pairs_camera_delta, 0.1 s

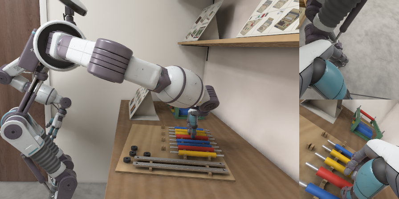R 210 163 1111, -5 94 34, 5 -34 94, 28, tips 21 34 153, 33 82 155, 9 82 155. L -748 245 1660, -66 71 25, -37 -60 71, 119, tips 21 14 152, 30 -130 154, 6 -130 154. Base. Camera 1280, 6 -97 -23

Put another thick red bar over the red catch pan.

R: position x=-1 y=+13 z=+3 rotation rx=+0.0 ry=+0.0 rz=-0.1 grip=+1 thumb thumb_x=+0 thumb_y=-1 thumb_z=+0 middle middle_x=+0 middle_y=+1 middle_z=+0 | L: position x=+0 y=+0 z=+0 index index_x=+0 index_y=+0 index_z=+0 middle middle_x=+0 middle_y=+0 middle_z=+0 | base forward=+0 left=+0 turn_left=+0.0
